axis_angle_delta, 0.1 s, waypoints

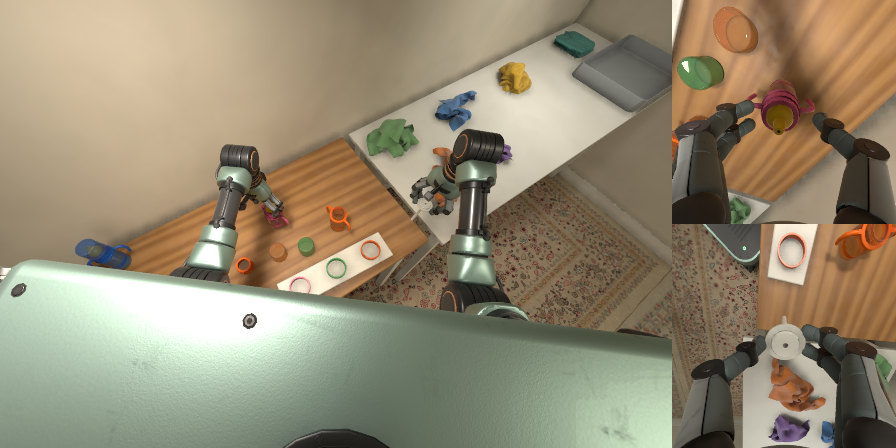R 502 -201 234, 0 13 -99, 64 76 10, 37, tips 0 -27 145, 12 27 147, -12 27 146. L 487 281 144, 2 -1 -100, 37 93 0, 64, tips 0 41 145, 12 -40 146, -12 -40 147. Base. Camera 114 7 874, 42 5 -91, 12 -99 0

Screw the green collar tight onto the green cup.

right position: 0.0 0.1 0.0; rotation: -0.99 -0.11 -0.05 0.1; gripper: 2.3; thumb: 0.0 1.3 -0.3; index: 0.0 -1.0 -0.2; middle: 0.0 -0.9 -0.2
left position: -5.1 4.8 -0.6; rotation: -0.03 0.07 1.00 18.6; gripper: 6.5; thumb: 0.0 0.1 0.0; index: 0.0 -0.1 0.1; middle: 0.0 0.0 0.0
base: 0.0 0.0 0.0
